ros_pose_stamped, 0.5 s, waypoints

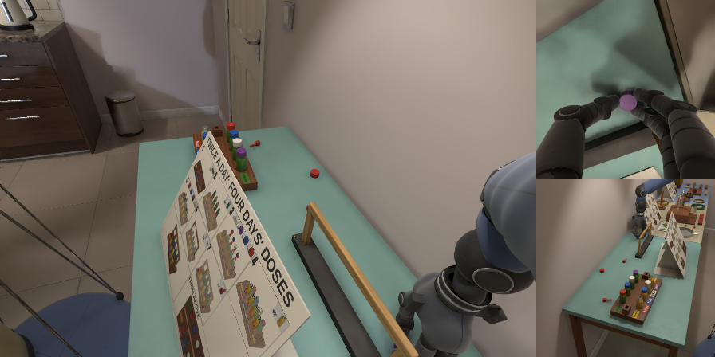R 676 -708 22, -1 1 -100, -74 -67 0, 19, tips 0 -20 175, 15 22 177, -15 20 177. Camera 337 -680 543, 51 59 -62, 79 -62 6
pose: {position: {x: 0.6757, y: -0.7077, z: 0.0219}, orientation: {x: -0.913, y: 0.407, z: 0.008, w: 0.003}}
gripper: {position: 0.0185}
thumb: {thumb_x: 0.0000, thumb_y: -0.0202, thumb_z: 0.1755}
index: {index_x: 0.0152, index_y: 0.0219, index_z: 0.1775}
middle: {middle_x: -0.0152, middle_y: 0.0198, middle_z: 0.1772}

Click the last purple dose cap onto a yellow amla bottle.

pose: {position: {x: 0.6949, y: -0.6463, z: 0.0898}, orientation: {x: -0.912, y: 0.411, z: 0.009, w: 0.005}}
gripper: {position: 0.0040}
thumb: {thumb_x: 0.0000, thumb_y: -0.0015, thumb_z: 0.1681}
index: {index_x: 0.0152, index_y: 0.0061, index_z: 0.1725}
middle: {middle_x: -0.0152, middle_y: 0.0059, middle_z: 0.1727}
